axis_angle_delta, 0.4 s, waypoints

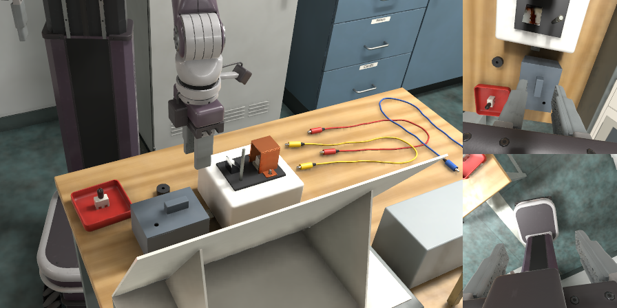R 349 -86 291, -1 0 -100, 0 -100 0, 94. L 575 287 186, 0 1 -100, 92 38 0, 35. Camera 1278 253 777, -76 10 -64, 8 99 7

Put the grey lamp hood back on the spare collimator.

right position: 0.0 0.0 0.0
left position: 2.2 -4.0 -5.4; rotation: -0.72 -0.70 -0.01 0.4
